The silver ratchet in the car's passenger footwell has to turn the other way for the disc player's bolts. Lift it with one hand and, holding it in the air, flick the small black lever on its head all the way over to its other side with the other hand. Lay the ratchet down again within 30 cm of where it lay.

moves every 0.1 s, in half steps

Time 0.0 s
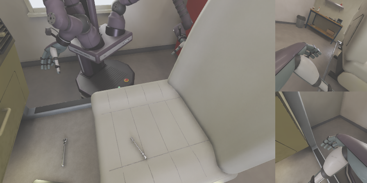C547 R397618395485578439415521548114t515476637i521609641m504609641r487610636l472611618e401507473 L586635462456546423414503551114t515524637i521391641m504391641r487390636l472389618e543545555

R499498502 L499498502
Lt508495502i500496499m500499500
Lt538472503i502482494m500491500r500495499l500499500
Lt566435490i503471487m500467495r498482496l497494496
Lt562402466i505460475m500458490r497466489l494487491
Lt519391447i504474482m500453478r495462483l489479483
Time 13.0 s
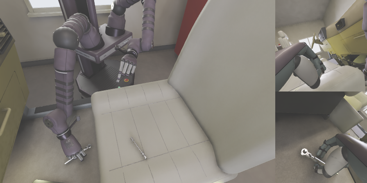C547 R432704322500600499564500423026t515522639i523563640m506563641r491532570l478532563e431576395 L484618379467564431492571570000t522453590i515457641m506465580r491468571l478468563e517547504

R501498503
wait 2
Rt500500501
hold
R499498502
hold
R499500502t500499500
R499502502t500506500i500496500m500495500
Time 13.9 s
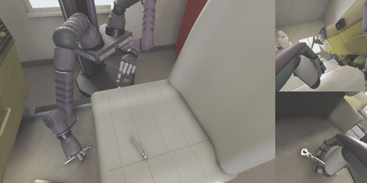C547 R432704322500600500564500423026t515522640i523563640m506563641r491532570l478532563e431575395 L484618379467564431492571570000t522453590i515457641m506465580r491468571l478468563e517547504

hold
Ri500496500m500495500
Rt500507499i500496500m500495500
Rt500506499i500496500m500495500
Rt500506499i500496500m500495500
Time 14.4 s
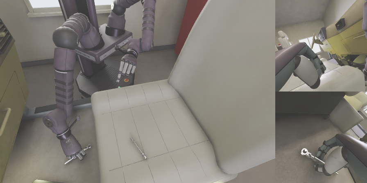C547 R432704322500600500564500423014t515527640i524556640m506555641r491532570l478532563e431575395 L484618379467564431492571570000t522453590i515457641m506465580r491468571l478468563e517547504

Rt500505500i500495500m500495500
Rt500500499m500500499
Ri500495500
Rt500504499i500499500m500498499
Rt501514497i499496498m500493498r500500498l500500498
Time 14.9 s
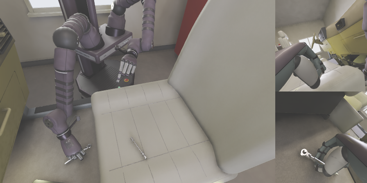C547 R432704322500600499564500423011t515526639i524551641m506553640r491532570l478532563e431576395 L484618379467564431492571570000t522453590i515457641m506465580r491468571l478468563e517547504

Rt502524494i498493496m499489496r500500496l500500497
Rt503527491i497490495m499487494
Rr500500496l500500497
Rr500501496l500500497
Rt503524492i498489495
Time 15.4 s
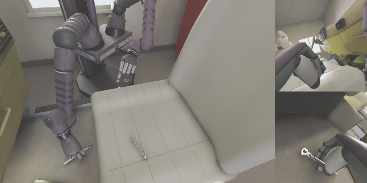C547 R432704322500600499564500423007t515530639i523552640m506551640r491532565l478532559e431576395 L484618379467564431492571570000t522453590i515457641m506465580r491468571l478468563e517547504

Rr500501497l500501497
Rt502524492r500501497l500501497
hold
R500486504501504498500m500487493r500501497l500501497
R499464506502510496500
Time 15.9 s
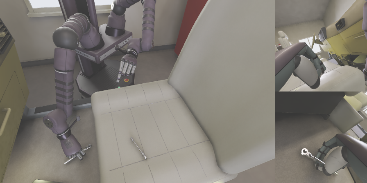C547 R432704322500600500564500423007t515530639i523552640m506551640r491534560l478533554e431575395 L484618379467564431492571570000t522453590i515457641m506465580r491468571l478468563e517547504

R499428515501522494500r500501498l499501498
R498396521500532491500
R498376532498540490500r499502499l499502499 L493496496498502499500
R497370538498544490500 L484496488497504496500
R497370543498546490500e517380564 L469494476495506493500
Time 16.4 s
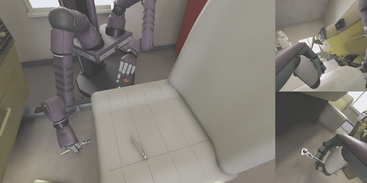C547 R432687326505600499549496413007t515530639i523551640m507551640r491536558l477535552e432556401 L484618378466564431492571570000t522453590i515457641m506465580r491468571l478468563e516547503

R498370546498546490500 L456494467493508488500
R500370545496544489500 L448494461491508487500
R500370545496544489500 L445494457490510484500
R502372546495544488500 L446494456490510484500
R503372548495544487500i499490496 L446492456488510483500
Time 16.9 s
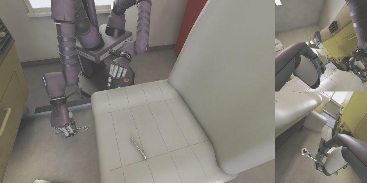C547 R432661334512599493518491402007t515530639i523551640m507551640r490537557l477536552e434533418 L475617370468563430503575566000t522453590i515457641m506465580r491468571l478468563e510551497

R505374549495544484500 L446492456489510486500
R505376549495542482500 L445492457489510486500
R506386547495540479500 L447492458491508487500
R508396546495538479500 L449492459490508488500
R508410542495534479500 L451492460492506489500
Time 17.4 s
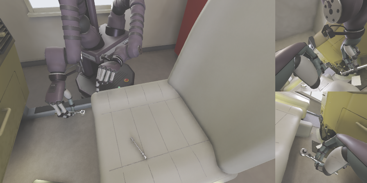C547 R433635344522596483483487402007t515530639i524551640m507551640r490537557l477536552e434517439 L463616360469561427516579560000t522453590i515457641m506465580r491468571l478468563e503556490

R508426533495526482500 L448492461492506489500
R506446523497518487500 L449494464493506492500
R503468513 L456496472
R502484505499504497500t502524492m498486492 L469498482497502496500
hold
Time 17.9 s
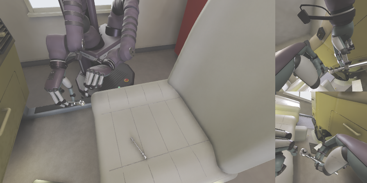C547 R435625349527594478470487406007t515530639i524551640m507551640r490537557l477536552e436512450 L453615353469560426522580556000t522453590i515457641m506465580r491468571l478468563e495561484

L492498498
hold
hold
hold
L484508505501502503500
L467520508504502504500
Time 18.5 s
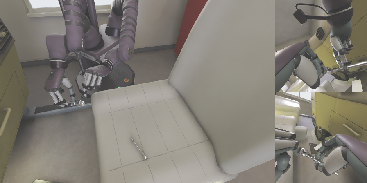C547 R435625349528594478470487406007t515530639i524551640m506551640r490537557l477536552e436512450 L452615352470560426523580555000t522453590i515457641m506465580r491468571l478468563e495561484

L454526511
L454526508
L467518504
L479512498
L488504492
